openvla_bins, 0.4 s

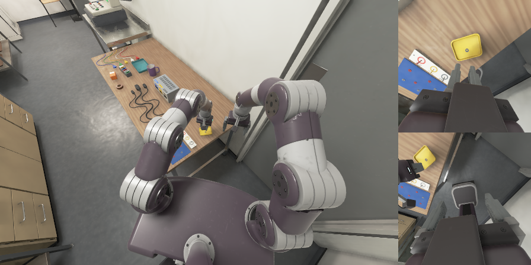R 184 -12 759, 0 53 84, 97 20 -12, 94. L 36 -33 975, 1 51 86, 95 25 -16, 22. Camera 906, 0 -53 -85

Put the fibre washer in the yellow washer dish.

done
